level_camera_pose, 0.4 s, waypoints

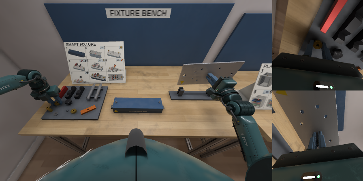R 402 320 418, 0 2 100, 0 -100 2, 7. L -492 478 357, 0 100 1, 96 0 28, 28. Base. Head 0 46. Camera 493, 0 72 70, 100 0 0
R601580354500502600500400502007 L377619339500600501596500528028 B500500500 E500500

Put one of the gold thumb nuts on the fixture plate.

R588577352500543590501410543000 L394595337500600500598500521001
